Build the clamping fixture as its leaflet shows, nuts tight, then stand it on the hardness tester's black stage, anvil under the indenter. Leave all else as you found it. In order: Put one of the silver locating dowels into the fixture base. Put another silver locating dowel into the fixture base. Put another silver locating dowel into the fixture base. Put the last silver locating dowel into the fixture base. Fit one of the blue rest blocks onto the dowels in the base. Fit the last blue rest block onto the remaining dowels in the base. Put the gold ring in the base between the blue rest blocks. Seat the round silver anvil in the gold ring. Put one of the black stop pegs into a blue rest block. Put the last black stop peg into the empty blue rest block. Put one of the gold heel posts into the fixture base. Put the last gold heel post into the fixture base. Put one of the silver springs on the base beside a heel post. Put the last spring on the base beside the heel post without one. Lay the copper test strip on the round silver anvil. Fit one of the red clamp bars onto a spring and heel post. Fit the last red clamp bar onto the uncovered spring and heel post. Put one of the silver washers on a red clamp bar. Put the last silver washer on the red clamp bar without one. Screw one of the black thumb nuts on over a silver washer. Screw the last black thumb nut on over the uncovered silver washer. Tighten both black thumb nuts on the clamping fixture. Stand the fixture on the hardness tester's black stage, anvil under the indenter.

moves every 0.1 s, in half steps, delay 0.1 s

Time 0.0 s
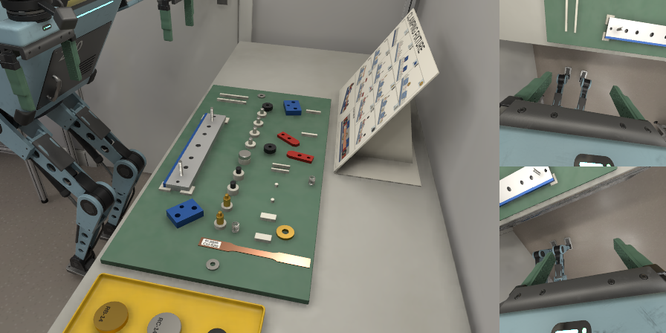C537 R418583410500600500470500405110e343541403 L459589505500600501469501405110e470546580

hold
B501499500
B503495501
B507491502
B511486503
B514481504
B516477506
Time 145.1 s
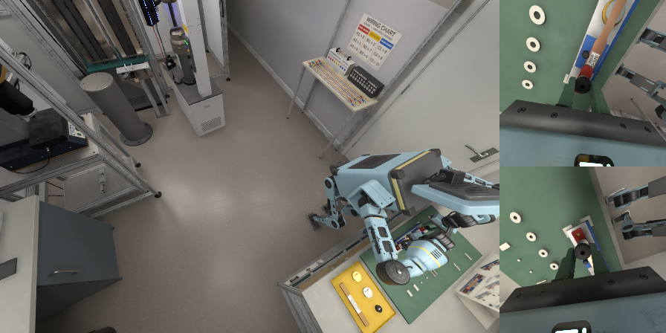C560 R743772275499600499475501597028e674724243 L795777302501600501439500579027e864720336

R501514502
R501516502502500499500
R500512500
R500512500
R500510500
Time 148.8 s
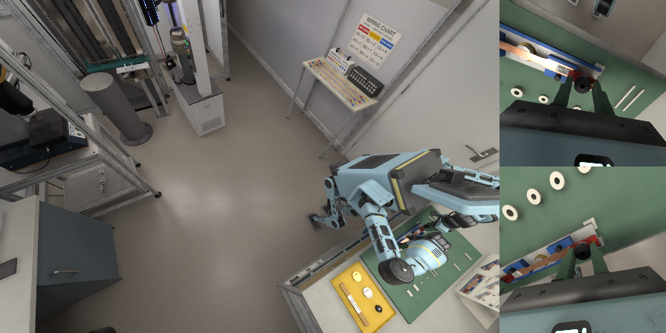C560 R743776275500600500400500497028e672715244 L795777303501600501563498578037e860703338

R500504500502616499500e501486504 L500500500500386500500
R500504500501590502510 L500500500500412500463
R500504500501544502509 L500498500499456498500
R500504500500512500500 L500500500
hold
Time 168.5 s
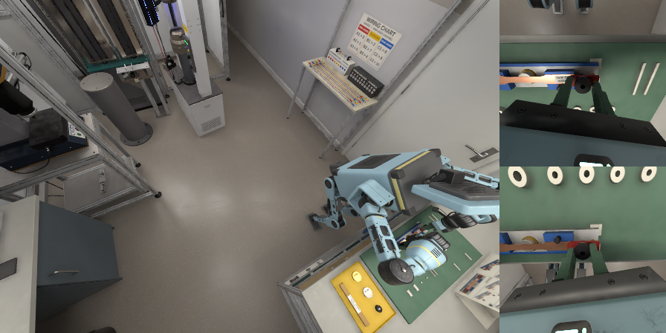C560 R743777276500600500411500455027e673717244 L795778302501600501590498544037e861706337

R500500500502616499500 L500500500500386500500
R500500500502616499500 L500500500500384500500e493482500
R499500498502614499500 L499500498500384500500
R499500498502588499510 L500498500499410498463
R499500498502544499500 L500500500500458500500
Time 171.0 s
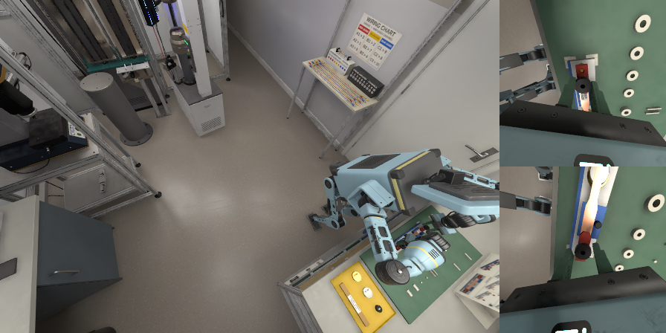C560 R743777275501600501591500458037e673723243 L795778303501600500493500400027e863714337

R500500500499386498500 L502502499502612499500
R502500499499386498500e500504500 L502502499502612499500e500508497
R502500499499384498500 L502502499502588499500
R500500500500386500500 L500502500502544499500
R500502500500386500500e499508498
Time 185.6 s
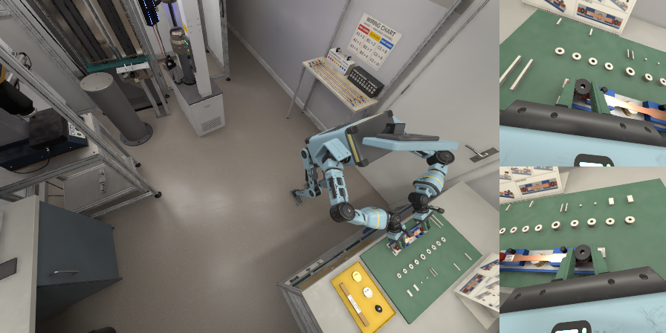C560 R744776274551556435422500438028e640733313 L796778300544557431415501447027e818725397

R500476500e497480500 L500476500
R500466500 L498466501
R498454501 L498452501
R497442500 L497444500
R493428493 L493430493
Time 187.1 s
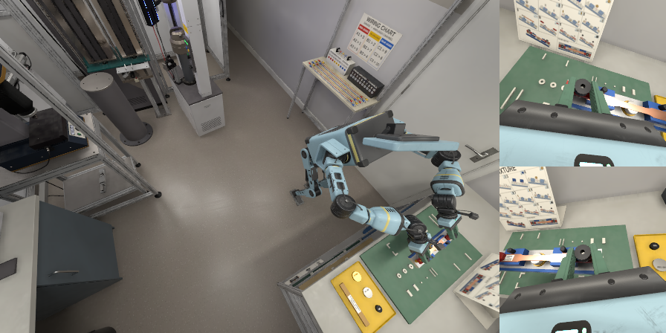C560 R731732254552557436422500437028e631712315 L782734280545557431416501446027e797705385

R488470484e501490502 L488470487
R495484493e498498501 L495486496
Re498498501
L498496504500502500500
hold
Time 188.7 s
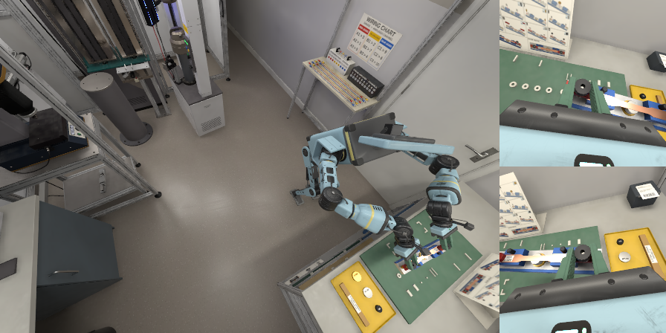C560 R700729248541557429413500450028e612711327 L754731266533557425408501460027e784703369

B500500446
B500500441
B500500437
B500500434
B500500430
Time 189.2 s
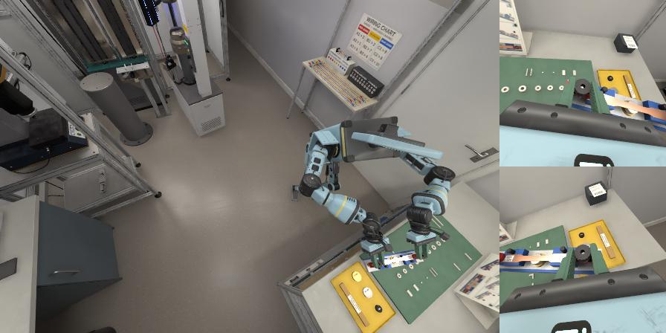C560 R655729252524557421404500471028e588711348 L713731257515557419402501482027e765703350

B500500427
B500500424
B500500421
B500500419
B500500418
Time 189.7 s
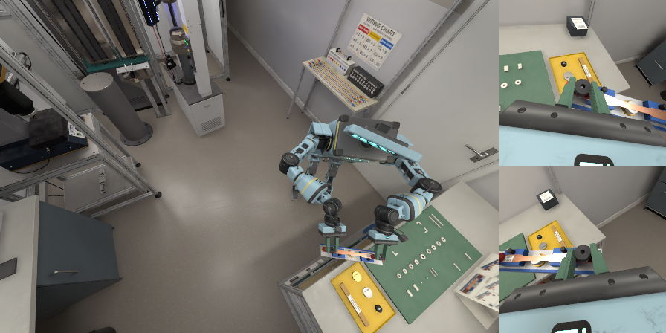C560 R602729271499557418400500500028e565711382 L658731259491557418401501512027e735703332

B500500417
B500500416
B500500416
B500500416
B500500417
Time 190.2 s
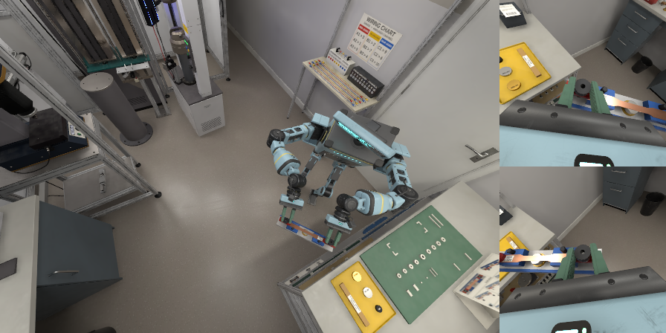C560 R552729308473557422405500532028e553711426 L602731279466557425409501542027e698703324

B500500418
B500500419
B500500421
B500500424
B500500427
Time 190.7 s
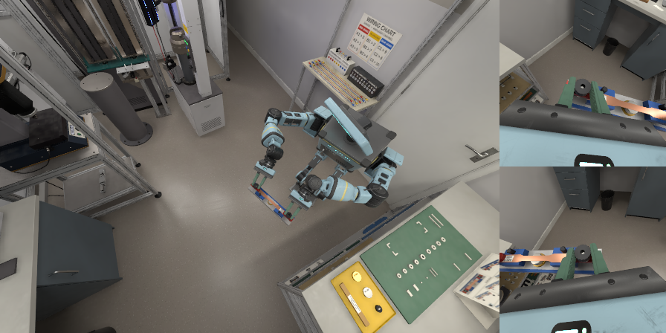C560 R518729357451557434420500559028e555711469 L557731314445557439427501568027e662703328

B500500430
B500500433
B500500437
B500500441
B500500446
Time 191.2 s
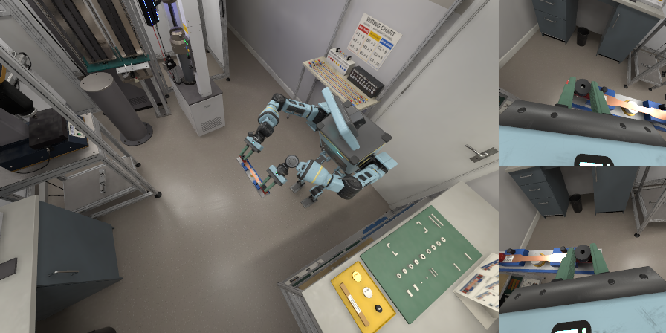C560 R503729403436557448437500577028e566711502 L529731352431557455446501584027e635703339

B500500451
B500500456
B500500462
B500500467
B500500473
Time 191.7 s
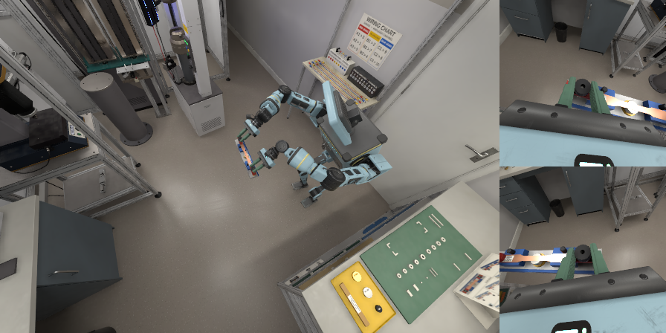C560 R499729434429557459450500587028e577711521 L517731379425557467460501592027e619703350

B500500479
B500500485
B500500490
hold
hold
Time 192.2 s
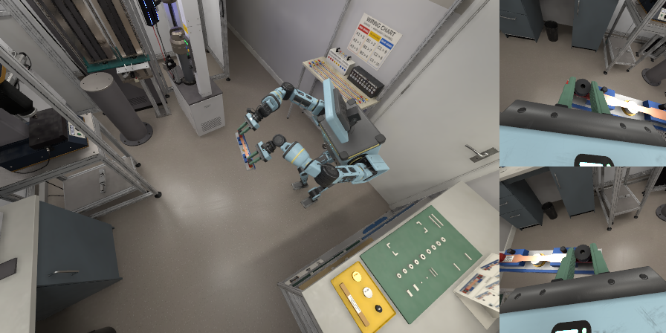C560 R499729444426557463455500589028e582711527 L514731388423557471465501594027e615703353

R503494500500500500500 L503494500500500500500
hold
hold
B503498499
B508494499
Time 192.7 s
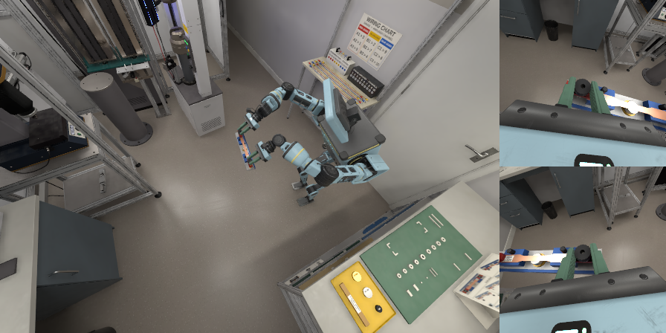C560 R499728444427557463455500589028e581711527 L514730388424557471465501594027e614703354

L501496502 B514489500
B521484501
R500498503 B527479500
B532475500
B536472500
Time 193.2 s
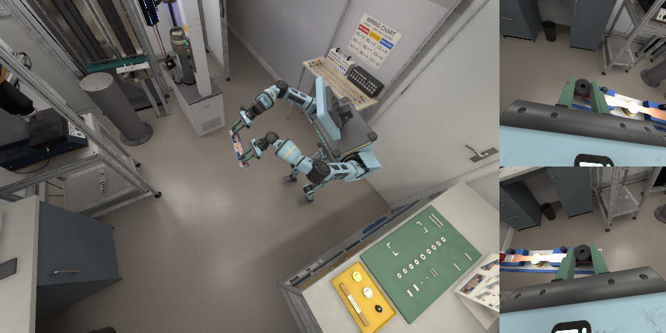C560 R484729450427557463455500589028e567711533 L499730394424557471465501594027e600703360

B539469501
B542467501
B545465500
B547464500
B547464501
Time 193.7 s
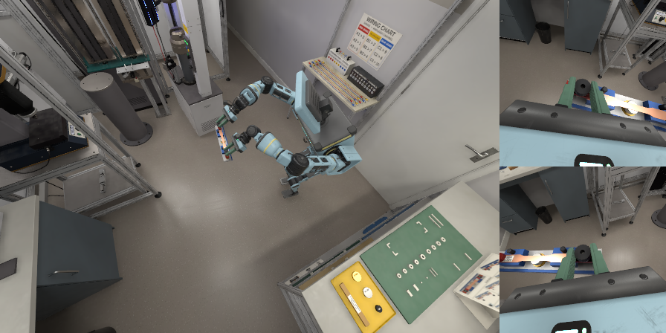C560 R457729461427557463455500589028e539711545 L472731405424557470465501593027e572703371

B547463501
R504494499500500503500 L504494499500502503500 B546464500
B545466500
B542468500
B538470501
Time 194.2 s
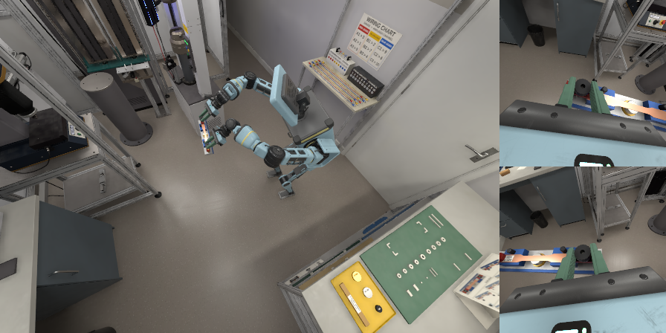C560 R427729472427557463454500589028e510711556 L442731417423557470465501594027e543703383

B534473501
B529477500
B524482500
B518486500
B512490500
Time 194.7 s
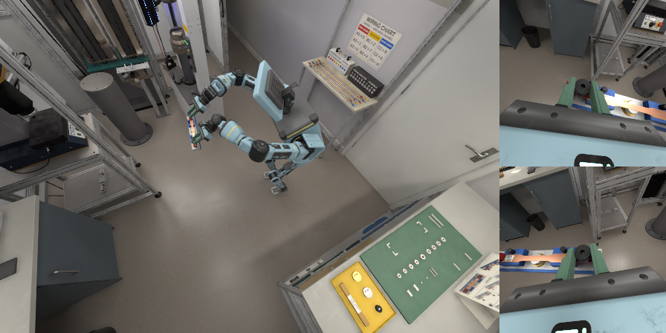C560 R409729479427557462454500589028e492711563 L424731424423557470464501593027e526703390

B506495500
B504498500
B506496500
B512490500
B519485501
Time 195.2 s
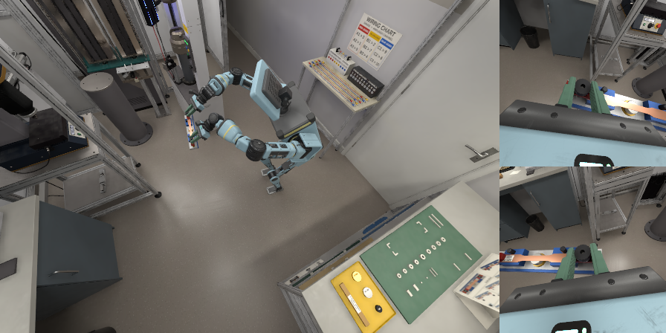C560 R406728481427557463454499589028e487711565 L421730425423557470465501593027e521703391

B526480501
B531476500
B535473500
B539470501
B542467501
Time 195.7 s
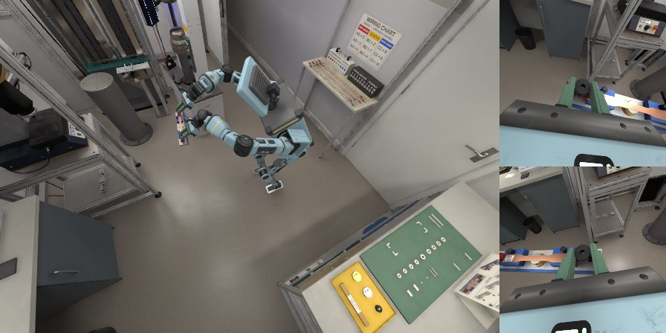C560 R385729489427557462454500589028e466711573 L400731433423557470464501593027e501703400

B545465501
B547464501
B548464501
B547464501
B546464501
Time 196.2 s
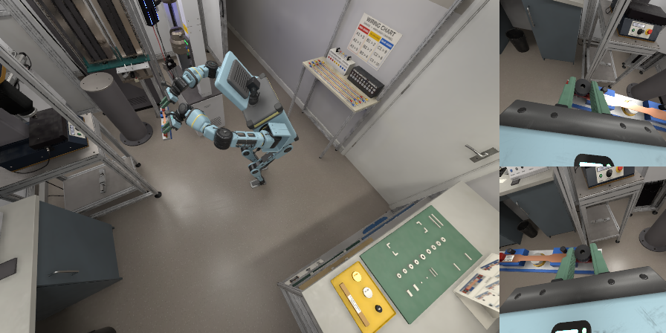C560 R354729500427557462454500589028e436711585 L370731445424557470464501593027e471703411

B545465501
B543467500
B540469500
B535473501
B530477501
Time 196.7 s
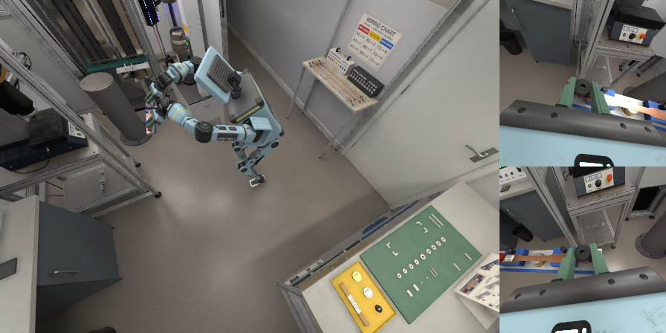C560 R327729510427557462453500588028e409711595 L343731455424557470464501593027e444703422

B525480501
B520484500
B514489500
B508495500
B504498500
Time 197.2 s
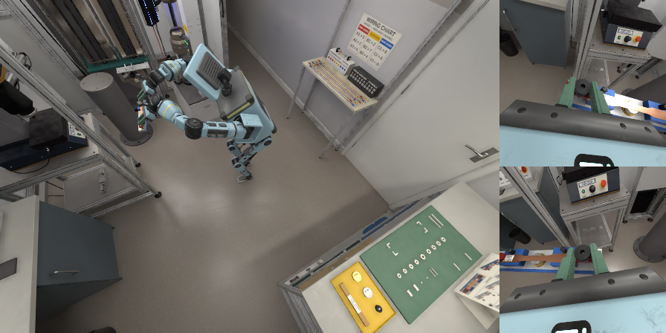C560 R316729515427557462453500588028e397711600 L331731460424557469464501593027e433703426

B505496500
B510492500
B517487500
B524481500
B529477500
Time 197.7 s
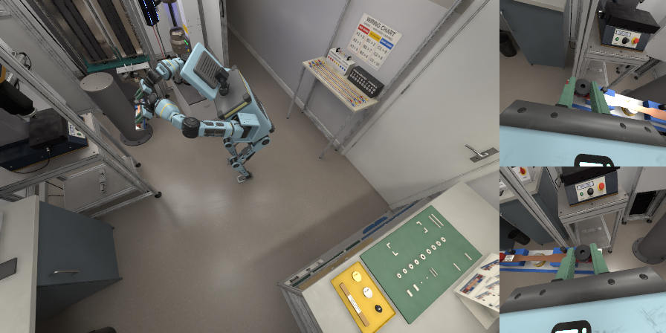C560 R308729518427557462453500588028e389711603 L324730462424557470464501593027e425703429

R500496503 B533474500
B537471500
B540468500
B543466500
B546465500
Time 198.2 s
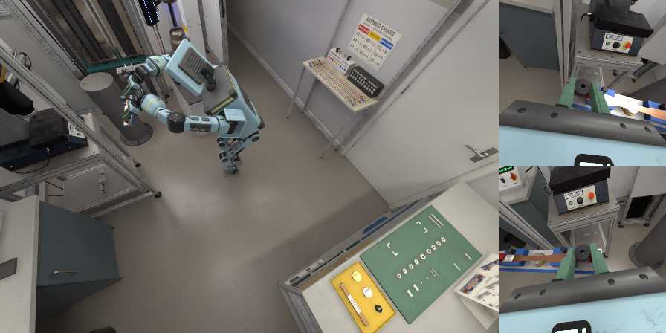C560 R283729528427557462453500588028e365711613 L299731473424557470464501593027e400703439

B547464501
B547463501
B547463500
B545464500
B543466500
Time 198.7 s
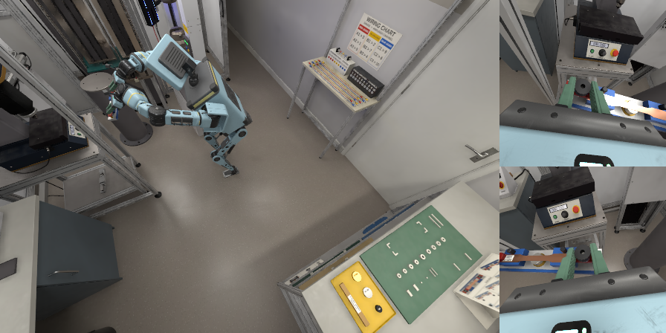C560 R253729540427557462453500588028e334711625 L269731485424557469463501593027e370703451

B541469500
B537471500
B533474500
B528478500
B523482500
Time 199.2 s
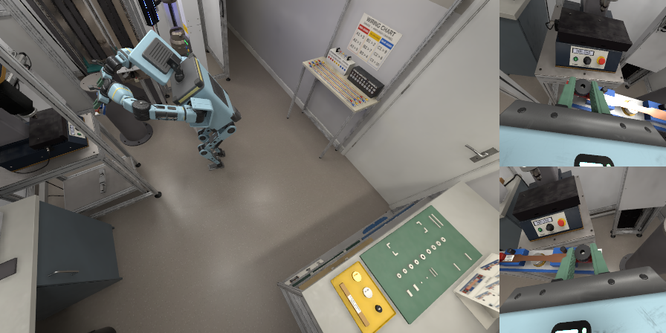C560 R229729549427557461453500588028e311711634 L245731494424557469463501593027e347703460

B517486500
B512491500
hold
hold
hold
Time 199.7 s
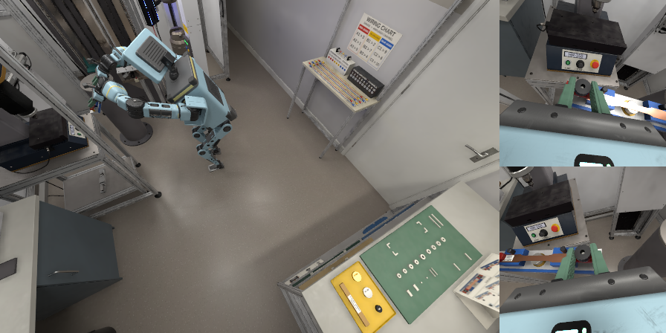C560 R223729551427557462453500588028e305711636 L239731496424557469463501593027e340703463

hold
hold
R501496502
hold
hold
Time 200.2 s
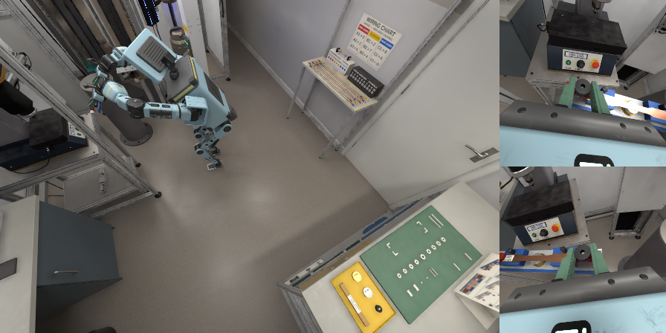C560 R224729551427557462453500588028e305711636 L239731496424557470464501593027e341703463

hold
hold
B505498502
B517493507
B530487512
B539483516
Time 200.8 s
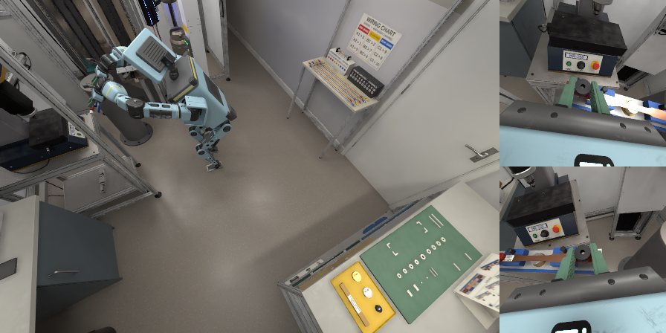C560 R220728549427556461452499588028e296711635 L237730494424556469462501593027e335703462

B539483516
B529487512
B514494505
B509496504
B518492508
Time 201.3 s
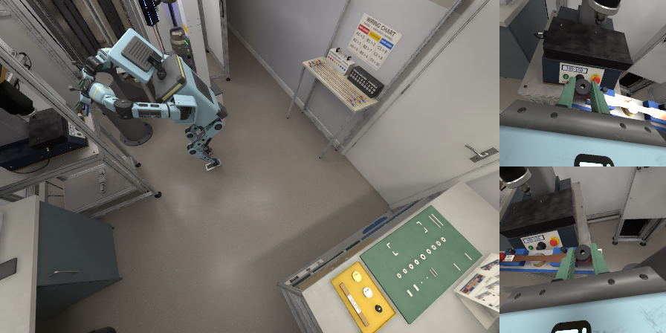C560 R202729543430557458448500586028e278711632 L221731488426557465458501591027e324703461

B532486513
B540483516
B537484515
B525489510
B511495504
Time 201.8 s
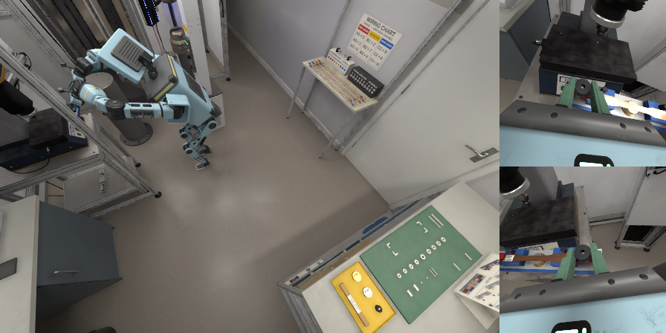C560 R183730534432557454444500583028e255711627 L205732481428557462454501589027e309703459

B511495505
B523489510
B536484515
B540482516
B533485514
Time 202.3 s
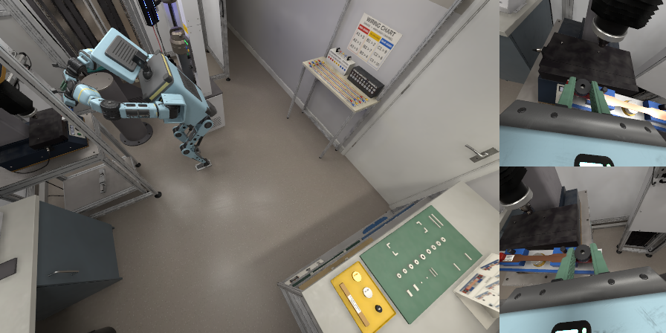C560 R172729528433557452441500581028e237711623 L195731475429557459451501587027e298703456

B518492508
hold
hold
hold
hold
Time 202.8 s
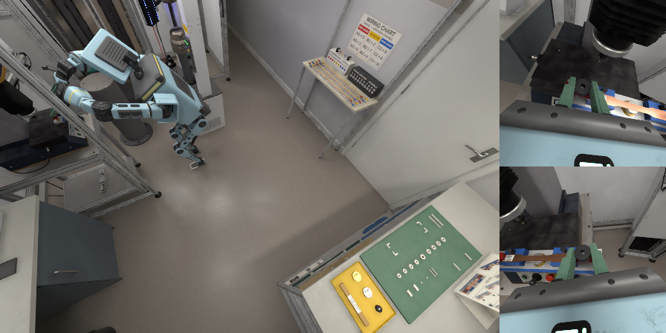C560 R166728524434557450440499580028e232711621 L190730472429557458449501586027e295703455

hold
hold
hold
R504494502
hold
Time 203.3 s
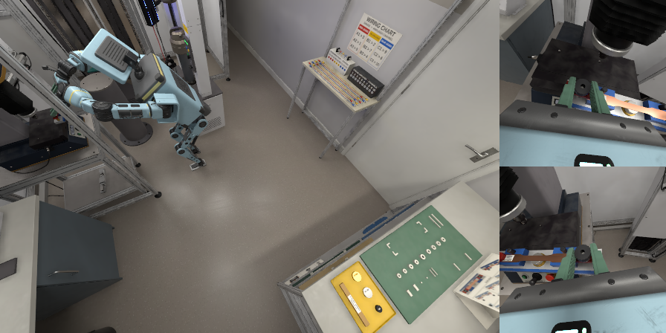C560 R165729524434557450440500580028e232711621 L190731472429557458449501586027e295703455

R500496497 L502496499
R499496488 L499496488
R494498475 L497498475498500501500
R487500455500498503500 L494500457498498501500
R481502442500496503500 L489502447500496503500
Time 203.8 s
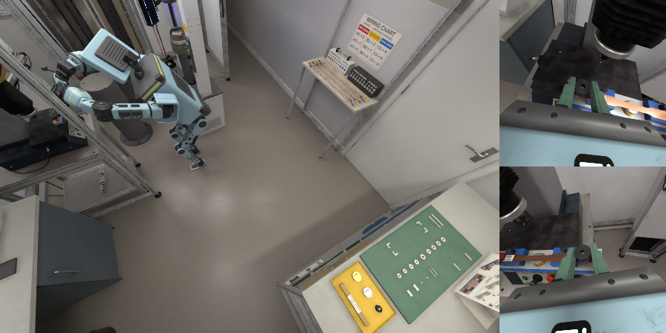C560 R164729520434557450439500579028e231711615 L189731468430557457449501586027e295704454

R480502438 L487502441
R480502438498498501500 L487502441498498501500
R480502438498496501500 L487502441498496501500
R476502443 L485502444
R476500453500498503500e505500432 L482500454500498503500
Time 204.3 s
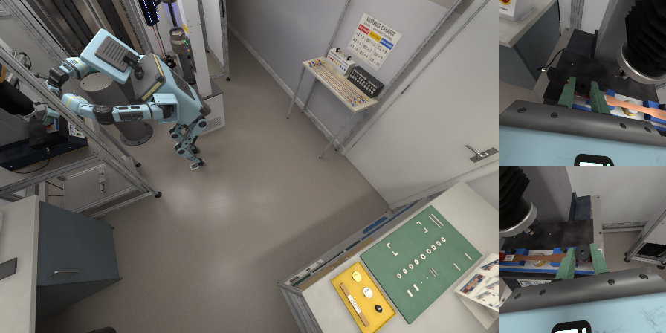C560 R157732502436556447436500577028e230714596 L184734451431556455446501584027e295708452

R474500467 L477500465
R469498478 L473498475
R470496485 L473496483
R476498490 L479498488
R484496494 L487496492
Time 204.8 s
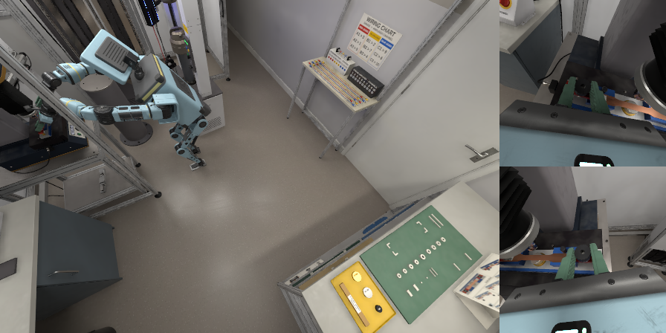C560 R149733493437556446435499576028e232716581 L176735443431556454445501584027e290713459

R493494497 L495494496
hold
hold
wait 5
R500494503
hold
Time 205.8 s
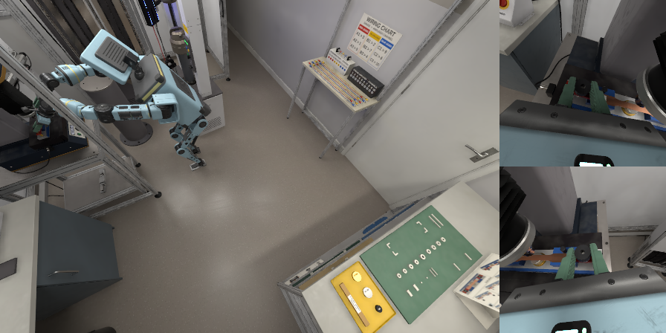C560 R148733493437556446435499576028e233716579 L174736442431556454445500584027e289713461

L503494500500500500500
hold
hold
R497496500 L502496499
R494500499 L498500497500498500500
